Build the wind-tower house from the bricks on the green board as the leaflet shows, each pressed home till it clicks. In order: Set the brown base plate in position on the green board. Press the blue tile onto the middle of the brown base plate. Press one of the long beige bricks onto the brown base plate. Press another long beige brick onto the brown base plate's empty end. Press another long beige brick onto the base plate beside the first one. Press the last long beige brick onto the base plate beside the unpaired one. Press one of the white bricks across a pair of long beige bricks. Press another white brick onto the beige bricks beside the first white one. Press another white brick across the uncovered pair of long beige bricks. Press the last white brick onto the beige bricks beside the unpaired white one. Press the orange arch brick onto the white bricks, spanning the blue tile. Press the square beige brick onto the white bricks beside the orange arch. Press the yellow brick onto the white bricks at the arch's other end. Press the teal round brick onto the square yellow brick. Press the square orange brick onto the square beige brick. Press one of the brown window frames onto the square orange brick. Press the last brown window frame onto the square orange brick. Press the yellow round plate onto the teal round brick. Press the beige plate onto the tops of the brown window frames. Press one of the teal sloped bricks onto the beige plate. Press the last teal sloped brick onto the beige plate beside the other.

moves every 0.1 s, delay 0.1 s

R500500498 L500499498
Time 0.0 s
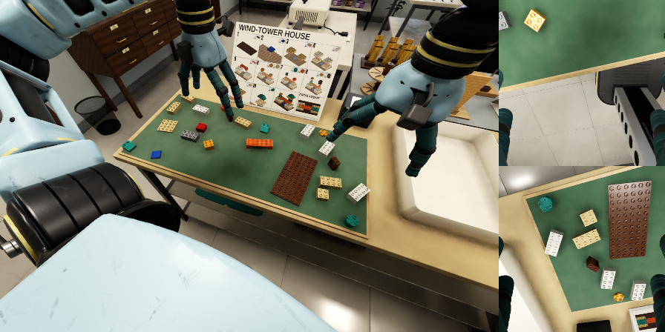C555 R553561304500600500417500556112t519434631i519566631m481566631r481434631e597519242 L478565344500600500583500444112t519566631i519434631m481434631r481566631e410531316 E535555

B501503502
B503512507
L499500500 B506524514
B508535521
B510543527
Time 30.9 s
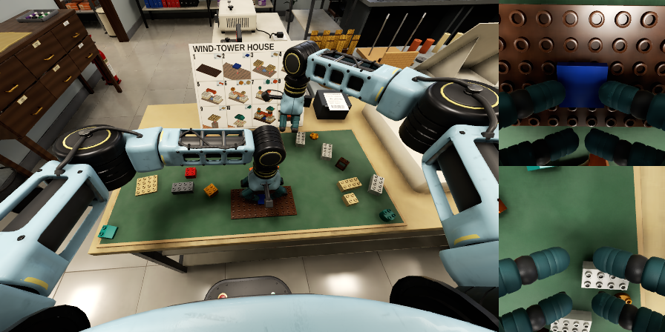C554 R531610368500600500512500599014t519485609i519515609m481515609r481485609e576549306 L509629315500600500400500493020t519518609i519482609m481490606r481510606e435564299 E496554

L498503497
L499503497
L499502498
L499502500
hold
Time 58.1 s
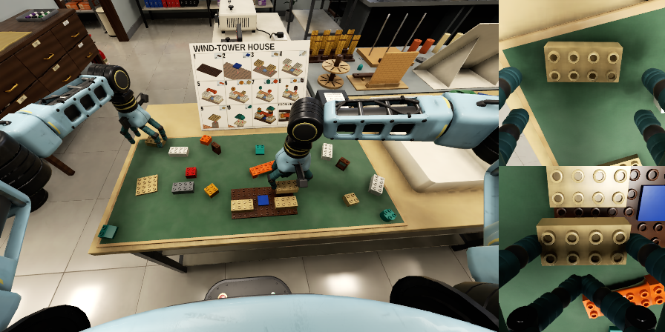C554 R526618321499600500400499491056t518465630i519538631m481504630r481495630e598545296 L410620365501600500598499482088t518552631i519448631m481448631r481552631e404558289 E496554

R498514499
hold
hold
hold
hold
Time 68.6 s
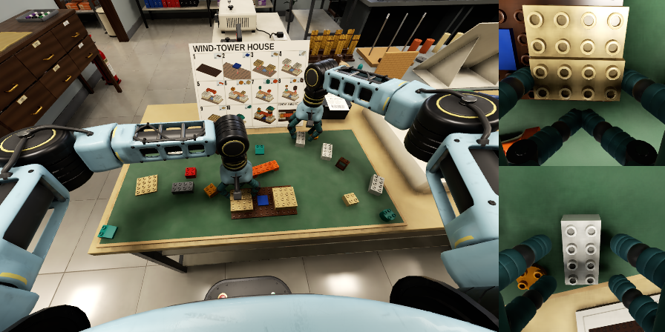C554 R548622374499600500402500520039t518472630i519527630m481528630r481473630e580553305 L492624318503600500400503491056t518533630i519460631m481496630r481505630e418561295 E496554

R500510498
R499507499 L500502499
L500503499
R500502499 L500506499
L500510499
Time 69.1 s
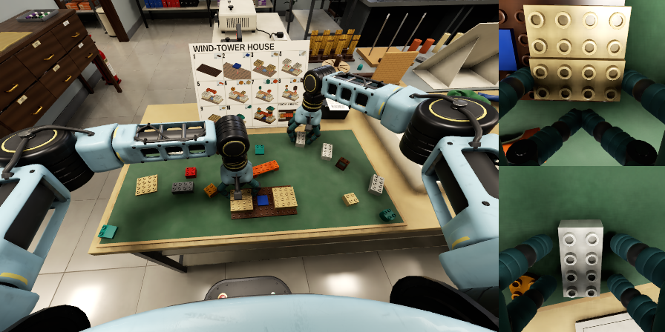C554 R548626374500600500402500520042t518471631i519529631m481529631r481471631e579555306 L492625318503600500400503491056t518533630i519460631m481496630r481505630e418562295 E496554

L500513499
L500513499t500466488i500554475
L500511500
L500504499
L500500499
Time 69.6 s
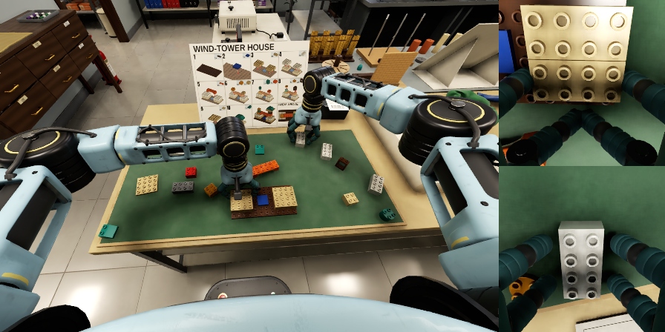C554 R548626375500600500402500520042t518471631i519529631m481529631r481471631e579555306 L492626318503600499400503491056t518533630i519460631m481496630r481505630e418563296 E496554

L500499499
hold
hold
hold
Rt500505500i500495500m500494500r500505500
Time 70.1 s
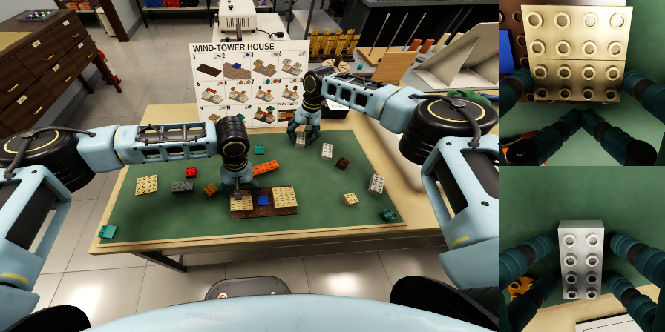C554 R548626374500600500402500520042t518471631i519529631m481529631r481471631e579555306 L492626318502600499400502491056t518533630i519460631m481496630r481505630e418562295 E496554

hold
Rt500505500r500505500
Rt500505500i500495500m500494500r500505500
Rt500505500i500496500m500494500r500505500
Rt500505500i500496500m500497500r500505500
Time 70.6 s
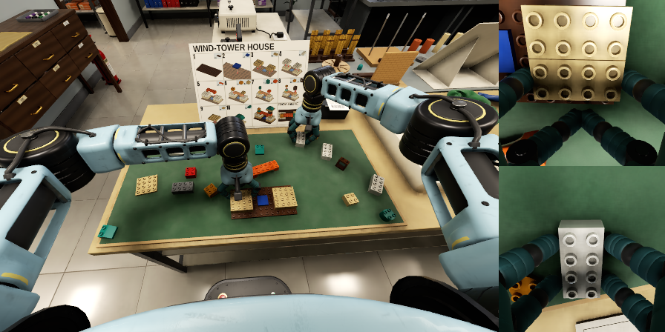C554 R548626374500600500402500520031t518477631i519524631m481523631r481476631e579555306 L492626318502600500400502491056t518533630i519460631m481496630r481505630e418562295 E496554

Rt500506498i500491498m500490497r500510497
Rt500519492i500472488m500470486r500528487
Rt500529484i500457473m500456471r500543473
Rt500531482i500454468m500453466r500545469
Rt500530483i500454468
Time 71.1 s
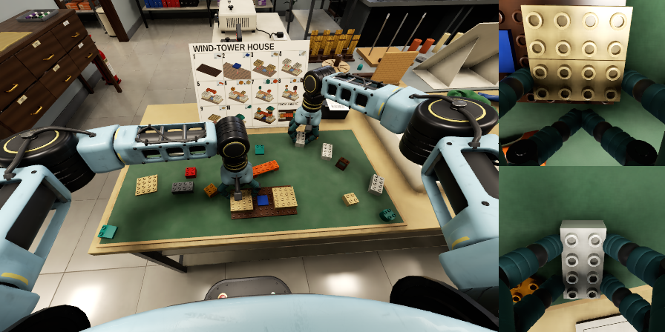C554 R548626374500600500402500520025t518481630i519522631m481521631r481480630e579555306 L492626318502600500400502491056t518533630i519460631m481496630r481505630e418562295 E496554

Rt500530484
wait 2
Lt500482496i500531494m500524485r500476485
Lt500501500i500501500m500501500r500499500
Lt500502500i500498500m500498500r500502500
Lt500504500i500496500m500496500r500504500
Lt500509501i500490500m500485500r500516500
Lt500520500i500480499m500465500r500536500
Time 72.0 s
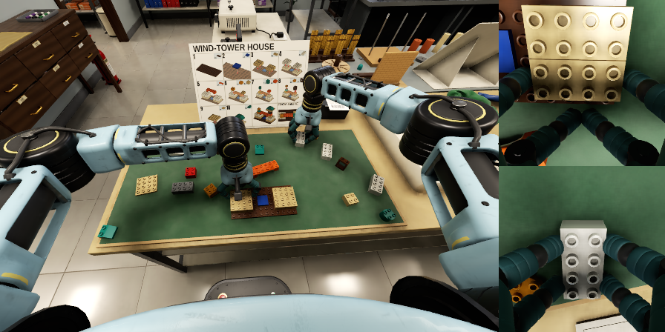C554 R548626374500600500402500520024t518481630i519521631m481521631r481480630e579555306 L492626318503600500400502491062t518536630i519457631m481493631r481507631e418562295 E496554

Lt500514501i500487500m500466501r500534501
Lt500504500i500494500m500475500r500525500
Lt500494500i500503500
Li500507500m500495499
Li500509500
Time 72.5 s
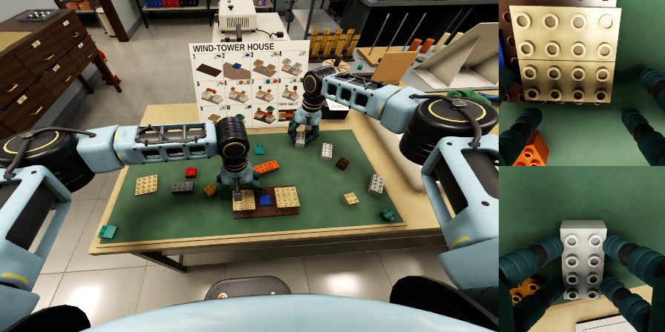C554 R548626374500600500402500520024t518481630i519521631m481521631r481480630e579555306 L492626317503600500400503491089t518549631i519444631m481458632r481543632e418562295 E496554

Li500509500
L499497499m500499500
L499493499i500505500
L499488499
L499485499i500503500
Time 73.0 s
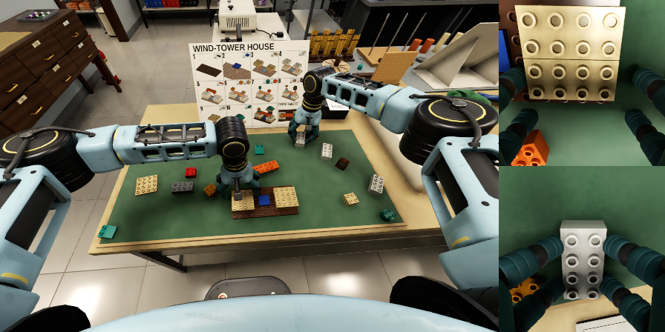C554 R548626374499600500402500520024t518481630i519521631m481521631r481480630e579555306 L492625317503600500400503491076t518545631i519453631m481456631r481544631e418562295 E496554

L500484499i500502500
L500485500i500501500
L500489500i500499500
hold
hold
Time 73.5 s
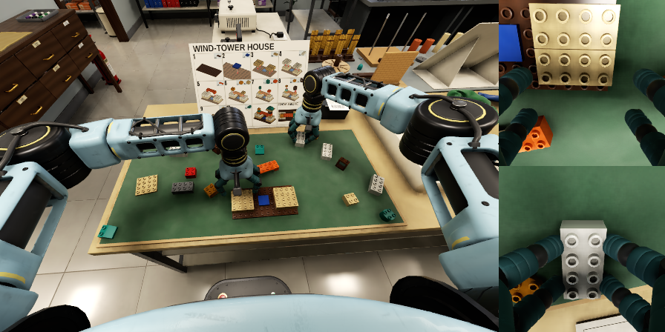C554 R548626374500600500402500520024t518481630i519521631m481521631r481480630e579555306 L492620318503600500400503491073t518545631i519456631m481455631r481544631e418560295 E496554

hold
hold
R499493498t500529485m500453466r500544470 L498494500t500507500i500493500m500493500r500508500
R499487497 L494489503
R494479492 L486485510500501500500e492489498
R488473484501498500500 L476483518
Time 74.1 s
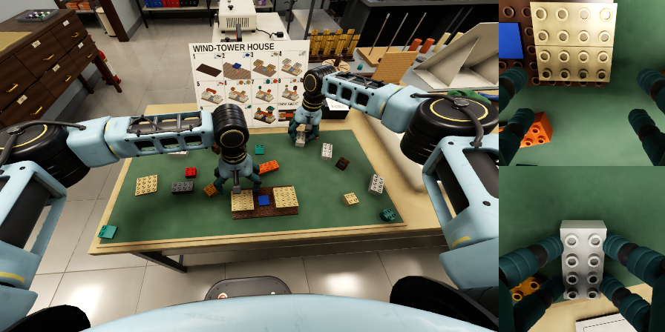C554 R548625374500600500402500520024t518481630i519521631m481521631r481480630e580554305 L492618318503600500400503491083t518550631i519451631m481451631r481549632e417559295 E496554

R478471471500497500500e515479494 L465484527500501501500
R469472459500495500500e517480493 L456486534500502501500
R461476449500493500500e516481492 L449489539
R457480443500492500500 L446493542501502501500
R455485440499492501500 L444496543501502501500
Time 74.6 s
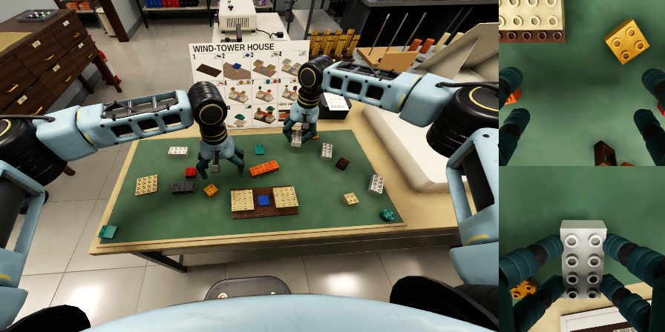C554 R539615363500600501401500516024t518481630i519521631m481521631r481480630e586547303 L478612329502600499400502493087t518552631i519449631m481449631r481552631e410555292 E496554

R454488439499492501500 L444499543501502501500
R454490439499492501500 L444502543501502502500
R453493438499492501500e491491503 L445505543501502502500
R453496438499491501500 L445508542501502502500
R453499438499491501500 L447511541501502501500
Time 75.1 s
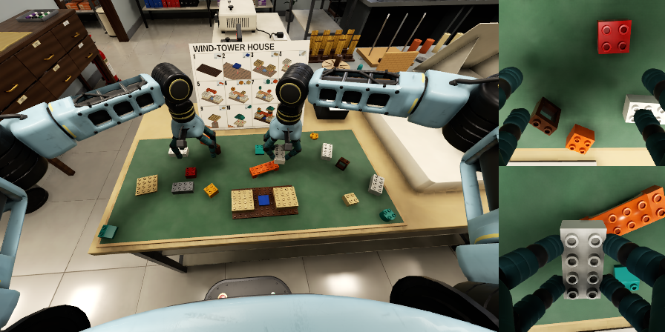C554 R522610340499600502400499505024t518481630i519521631m481521631r481480630e588543302 L456612347501600499400501496087t518552631i519448631m481449631r481552631e405555290 E496554

R454503438499491501500 L453515536501502501500
R455507440498492500500 L461517530
R461512446498493500500 L472518521
R468517455499494501500 L483516512
R479519470t500529486i500454467m500453465 L491512506
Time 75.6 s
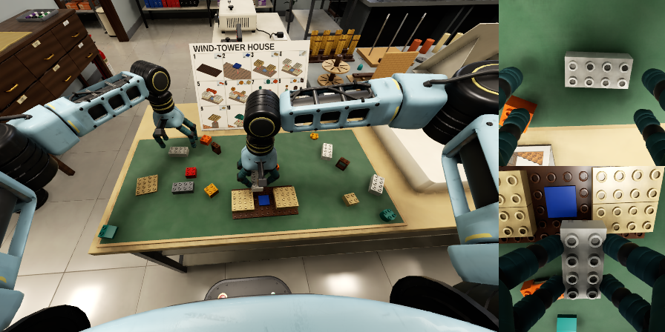C554 R504611317499600501400499493024t518481630i519521631m481521631r481480630e579542305 L439618360501600499400501499087t518552631i519448631m481449631r481552631e407557291 E496554

R488519482
R495513491 L500502500
hold
R500503498
Re499498500
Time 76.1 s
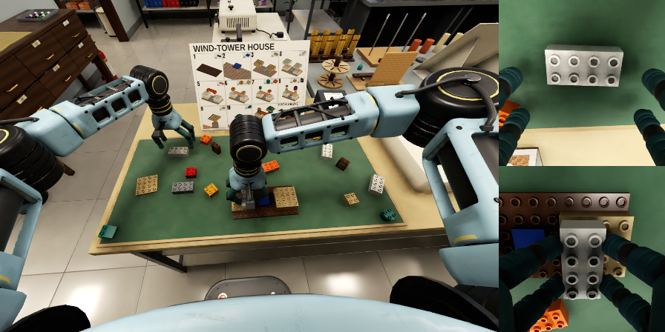C554 R498617309498600501400498490024t518481630i519521630m481520631r481480630e574545307 L436621362500600500400500499087t518552631i519448631m481449631r481552631e408558291 E496554

hold
hold
hold
hold
hold
L502499499
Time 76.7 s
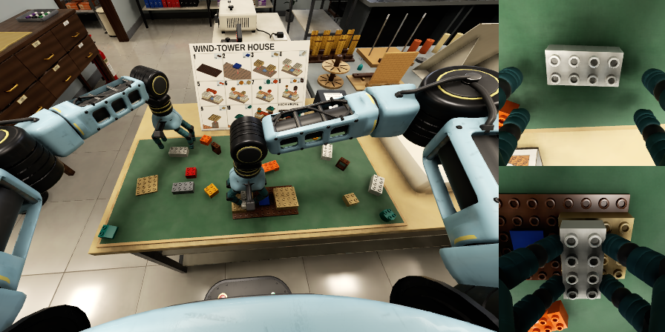C554 R498618309498600501401498490024t518481630i519521630m481520631r481480630e573544307 L436621362500600500400500499087t518552631i519448631m481449631r481552631e408559291 E496554

R501500500
hold
hold
R501499499
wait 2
R503501499 L500505499500502500500t500494500i500505500m500504500r500496500
R505502499499499500500 L499511500500503500500
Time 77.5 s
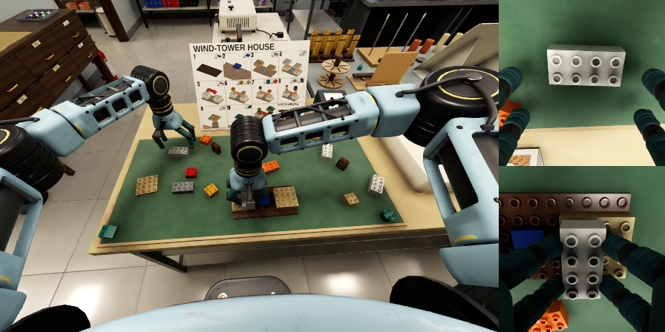C554 R498618309498600501401498490024t518481630i519521630m481520631r481480630e574544307 L437621362500600500400500499087t518552631i519448631m481449631r481552631e408559291 E496554

R504503499 L499514500t500494500i500505500m500505500
R502503499 L499514499t500494500i500505500m500505500r500496500
R500502499 L499510499t500494500i500505500m500505500r500496500
R499501499 L500507499t500494500i500505500m500505500r500496500e503500501
R500501500 Lt500494500i500505500m500505500r500496500
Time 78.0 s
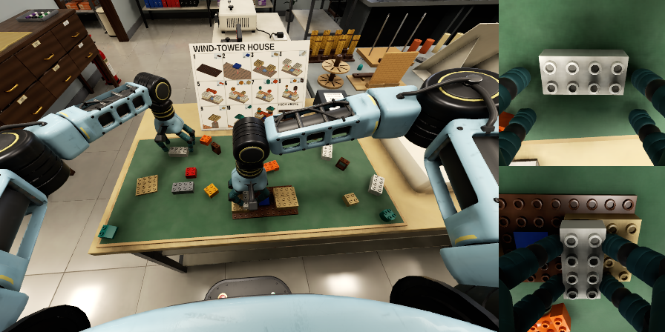C554 R499619309498600500401498489024t518481630i519521630m481520631r481480630e574545307 L436625362500600500400500501072t518543631i519455631m481455631r481547631e409561291 E496554

Lt500494500i500505500m500505500r500496500
R502501500 Lt500495500i500505500m500505500r500496500
R502501499 Lt500495500i500505500m500505500r500496500
R502503499 Lt500501500i500501500m500505500r500496500
R501506499 Lt500501500i500500499m500505500r500496500
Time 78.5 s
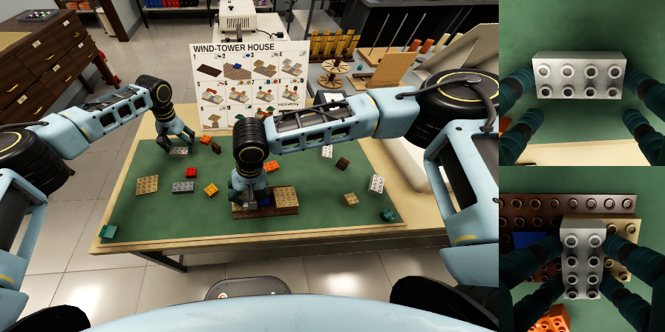C554 R499620310498600500401498489024t518481630i519521630m481520631r481480630e575545307 L436627363500600500400500501061t518536631i519459631m481461631r481542631e409560292 E496554

R501510499 Li500500499m500505500r500495500
R501513499 Li500501500m500505500r500495500
R501513499t500531483i500455469m500454467 L500500499i500500501m500505500r500495500
Lm500505500r500495500
R501505499 Lm500505500r500495500
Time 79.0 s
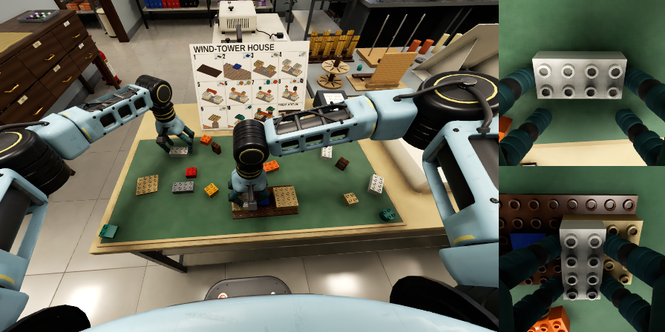C554 R499621310498600500401498489024t518480630i519521630m481520631r481480630e574546308 L436627363500600500400500501063t518538631i519459631m481468631r481536631e409560292 E496554

R501501499 Lm500505500r500495500
R501500499 Lm500505500r500495500
Li500499500m500506500r500495500
Lm500506500r500494500
Lm500506500r500494500
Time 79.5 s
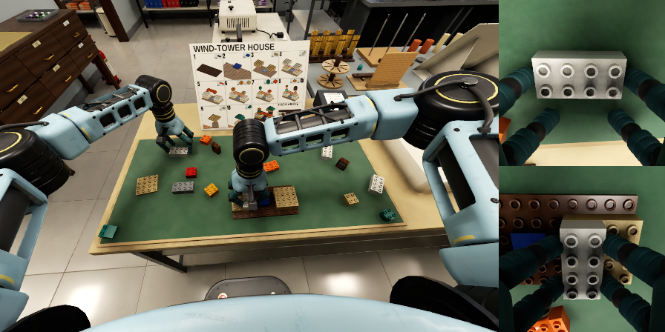C554 R499620310498600500401498489024t518481630i519521630m481520631r481480630e574546307 L436627363500600500400500501063t518538631i519458631m481475631r481529631e409560292 E496554

Lm500506500r500494500
Lm500506500r500494500
Rt500524489i500464480m500463479r500536480 Lm500506500r500494500
R501500499t500509497i500486495m500486495r500514495 Lm500506500r500494500
R501498499t500499500i500501500m500501500r500499500 Lm500506500r500494500
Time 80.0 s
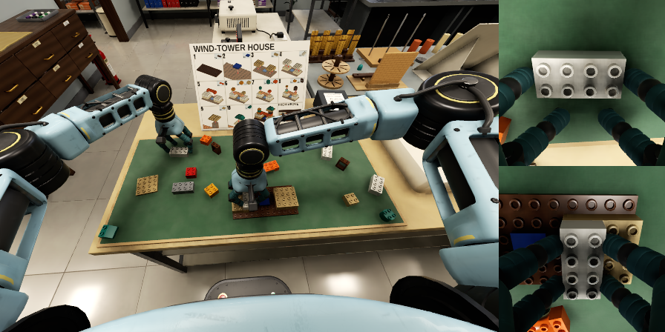C554 R499620310498600500401498489024t518481630i519521630m481520631r481480630e574546307 L436627363500600500400500501064t518538631i519458631m481483631r481521631e409560291 E496554

R501493499t500497500i500503500m500503500r500497500 Lm500506500r500494500
R502487499t500495500i500504500m500504500r500495500 Lm500506500r500494500
R508479500500502500500t500485500i500514500m500515499r500485500 Lm500506500r500494500
R518474501500504500500t500486501m500514500 Lm500506500r500494500
R534474504500506500500t500490501i500509500m500510500r500490500e533486487 Lr500494500
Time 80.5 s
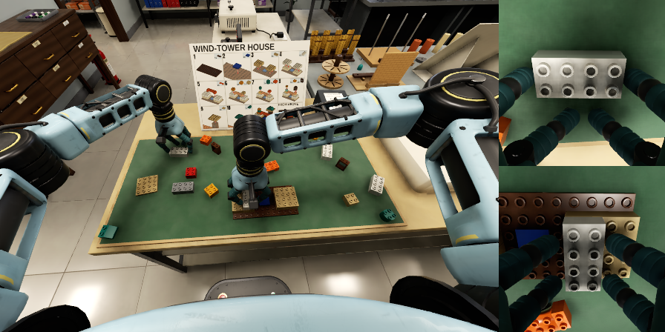C554 R500617309498600500401498490037t518474630i519527631m481527631r481474631e576545306 L436627362500600500400500501064t518538631i519458631m481492631r481512631e409560291 E496554

R549476506500508500500 Lr500494500
R561481507500511499500 Lt500493499i500510499m500510495r500490495
R568485508500512499500 Lt500478496i500532494m500528482r500473483
R571490508500513499500 Lt500498500i500502499m500504498r500496498
R572493508499513499500e555504457 L500498499t500486498i500523497m500521488r500478489
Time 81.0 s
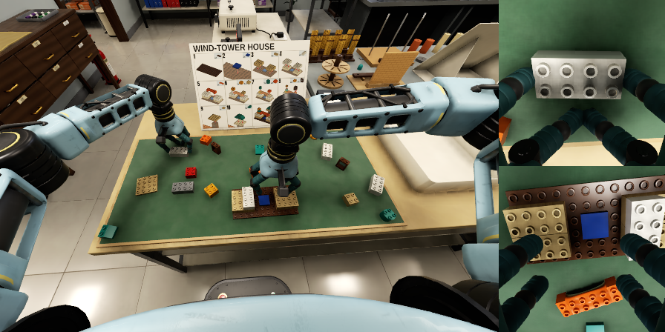C554 R518608312497600501400497501056t518464631i519536631m481536631r481464631e594541298 L436626362500600500400500501058t518535630i519460631m481496631r481506631e409560291 E496554

R573496509499513499500e551506453 L500494499t500473492i500543487m500536472r500464473
R573498509499513498500e545508452 L501488498t500465487i500554477m500543459r500456460
R573501509500513498500e539511451 L504481494500496500500
R573502508500513498500 L509477488500491500500t500466487i500554476m500543459r500456460
R574504508500513498500 L518475479500483500500
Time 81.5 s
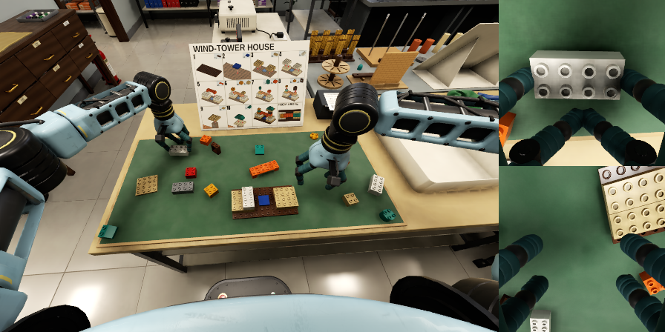C554 R547606317498600500402498519056t518464631i519536631m481536631r481464631e614543279 L436624362500600500400500500056t518533630i519460631m481496631r481505631e408559291 E496554

R574506508499513498500 L526476469500475500500
R574509508499513498500 L535478460500466500500
R573511508500513498500 L541481452500459500500
R572515508500513498500 L545484448500455499500e491495494
R569518508500513498500 L547487445499453499500e494495496
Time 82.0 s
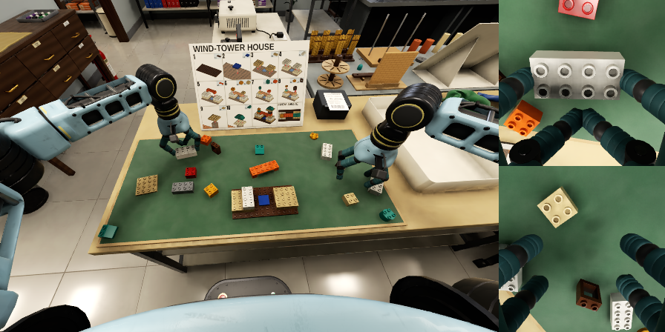C554 R575609321498600500407499536056t518464631i519536631m481536631r481464631e624550261 L447615351499600501406500466056t518533630i519460631m481496631r481505631e402556288 E496554

R561521507500511498500 L548490444499452499500e500497500
R551524505500509499500 L548493443499452499500e504499503
R536522504500506499500 L548495443499452499500e507500505
R522520501500504499500 L548498443500452499500e514502509
R511513500 L546502445500454499500e518504511
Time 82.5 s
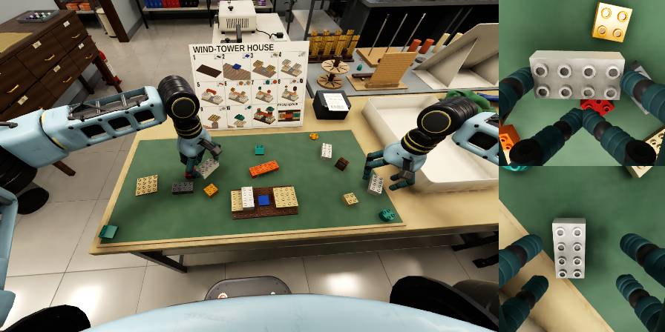C554 R598617324499600500413499549056t518464631i519536631m481536631r481464631e626553253 L466611330499600501446501416056t518533630i519460631m481496631r481505631e402555288 E496554

L543506449500457499500e520505512
L536511456499463498500
L529515465499471498500
L518517476499481499500
L510517486
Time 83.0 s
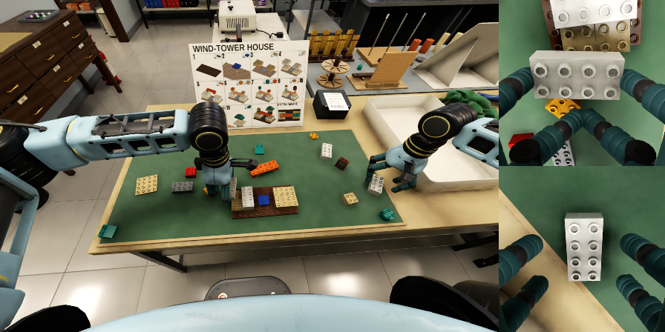C554 R601620324499600500414500550056t518464631i519536631m481536631r481464631e626553253 L482613311499600501499501400056t518533630i519460631m481496631r481505631e408556292 E496554

L504512493500495500500
R499500499 L501507497
L500503499500499499500
hold
L499500499
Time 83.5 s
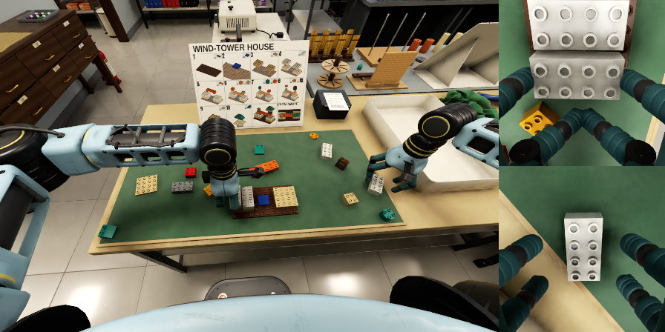C554 R601621324500600500414500550056t518464631i519536631m481536631r481464631e626553253 L485618308499600501509501400056t518533630i519460631m481496631r481505631e411559293 E496554

hold
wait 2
R498499499 L498500499
hold
R498498499
hold
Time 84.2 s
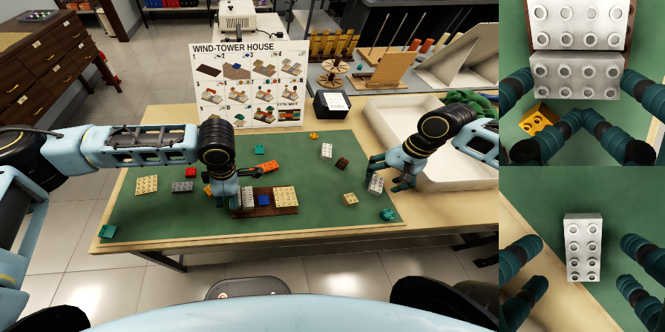C554 R601621324500600500414500550056t518464631i519536631m481536631r481464631e626553253 L485618308500600501509501400056t518533630i519460631m481496631r481505631e410559293 E496554

hold
R499499499
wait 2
R499506500t500505500i500495500m500495500r500505500 L501501499501500499500
R499512500 L503503498
R499515500t500505500m500495500 L502504498501499499500
R499514499t500505500i500495500m500495500r500505500 L501504498
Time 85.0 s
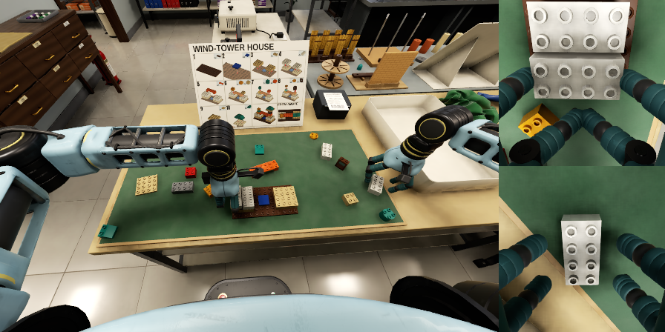C554 R600623325500600500414500550049t518468631i519533631m481533631r481467631e626553254 L486619308500600502509501400056t518533630i519460631m481496631r481505631e410559293 E496554

R499510499t500505500i500495500m500495500r500505500
R499507499t500505500m500495500
Rt500505500i500495500m500495500r500504500 L499501500
Rt500505500i500496500m500495500r500504500
Rt500505500i500496500m500495500r500504500
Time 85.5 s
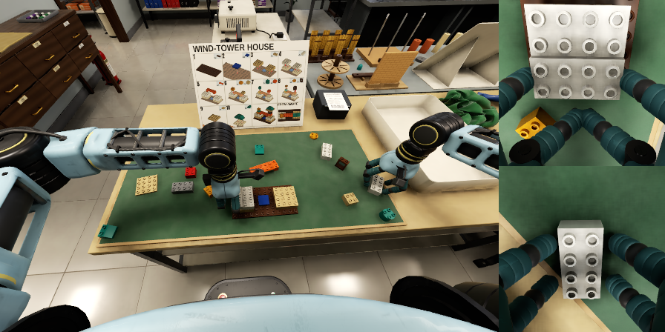C554 R600627325500600500414500550036t518475631i519527631m481527631r481473631e626553255 L486620308501600502509502400056t518533630i519460631m481496631r481505631e410560293 E496554

Rt500505500i500496500m500495500r500504500 L499502500
Rt500505500i500496500m500495500r500504500 L499503500
Rt501500500i500501500m500495500r500504500 L499506499
Rt500501500i500499500m500499500r500499500 L499510499
Rt500513495i500480493m500480492r500518494 L498513499
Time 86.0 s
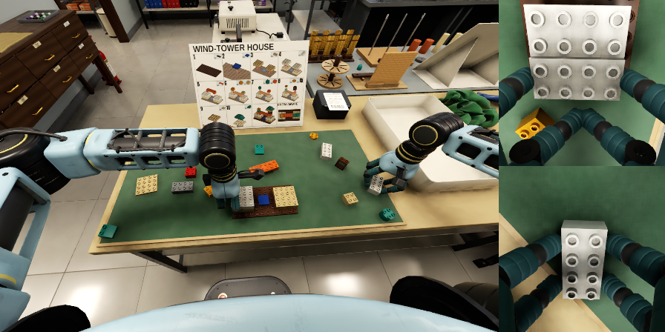C554 R600627325500600500414500550030t519478631i519525631m481522632r481477631e626553255 L486620308501600502509502400056t518533630i519460631m481496631r481505631e410560293 E496554

Rt500526488i500462481m500463480r500536482 L498513500500500500500
Rt500534481i500453469m500454467r500546469 L499510500
Rt500532482r500545470 L499504500
L499500499
L499499499
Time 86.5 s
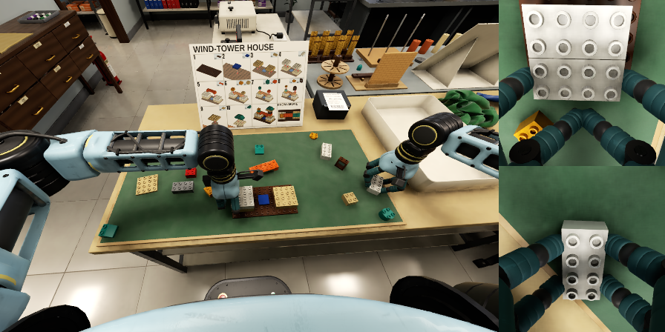C554 R600627325500600500414500550024t519481630i519522630m481520631r481480630e626553256 L486621308502600503509502400056t518533629i519460631m481496631r481505631e410561293 E496554

hold
hold
hold
R499493499 L499499499t500482496i500530494m500526483r500474484
R498487499500499499500 L499498500t500501500i500501500m500499500r500499500
R491480497501497499500 L499493499t500502500i500498500m500498500r500502500
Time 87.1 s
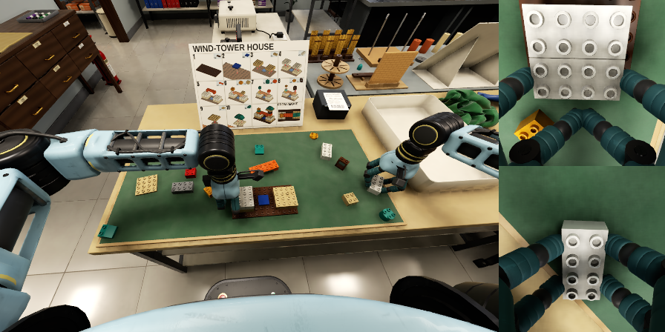C554 R600626325500600500414500550024t519481630i519522630m481520631r481480630e626553255 L486621308501600502509502400057t518533629i519460631m481496631r481505631e410561292 E496554

R480475496501495500500 L498487500t500504500i500496500m500496500r500504500
R464473493500491500500 L495480506500498500500t500510500i500490500m500486499r500515499
R450474490500486500500 L490477515500496500500t500521501i500480500m500466500r500535500
R437478488500483500500 L482478528499492501500t500514502i500487500m500464500r500534500
R430482487500481501500e492489528 L475481541499489501500t500504501i500496499e492487498
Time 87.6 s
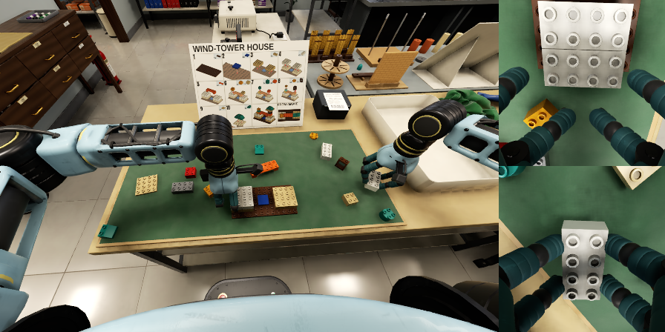C554 R591617323500600501409500543024t519482630i519522630m481520631r481480630e625552255 L485615310501600502511502401079t518545630i519450632m481482632r481520632e409559292 E496554

R426486487500480501500 L469485551499486501500t500493501i500506500
R425488486500479501500 L466489555499485501500t500493500i500509500r500505499
R424492485499479501500 L468492553499486501500i500510500
R424495485499479501500 L471495546500487501500
R424499485500479501500e466487554 L477497535500490500500
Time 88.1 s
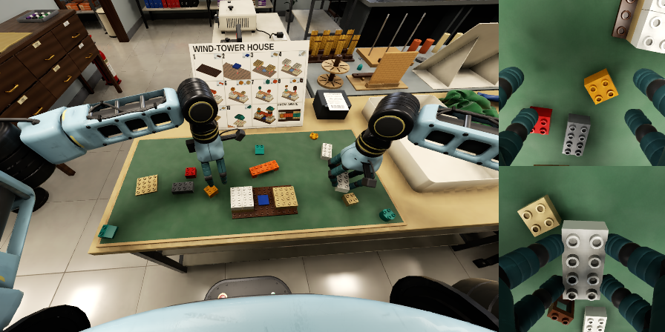C554 R563612318500600501401500517024t519482630i519522630m481520631r481480630e621548269 L474610329500600500528500404079t518545631i519451631m481455631r481544631e407555291 E496554

R426503485500480502500e462488552 L483499525501493500500
R435509486500482502500 L490500514
R446514489500486502500
R464518492500490502500
R479518495
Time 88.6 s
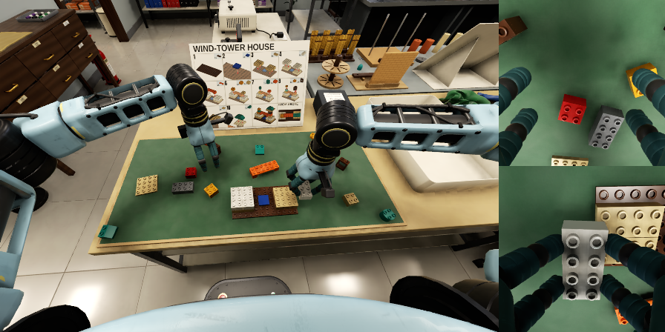C554 R536613313500600501400500491024t519482630i519522630m481520631r481480630e608544288 L468609339500600499537500407074t518545631i519455631m481455631r481545631e408555291 E496554

R490514497 L500499499
hold
hold
Rt500530484i500454469
hold
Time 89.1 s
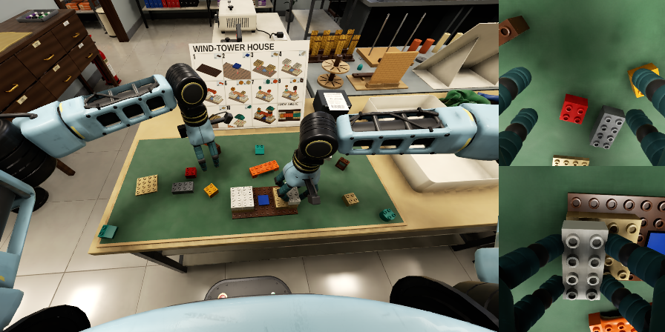C554 R531618312498600500401498486024t519482630i519522630m481520631r481480630e603546292 L467609339500600500537500407074t518545631i519455631m481455631r481545631e407555291 E496554

hold
hold
hold
L501500499
R501500499
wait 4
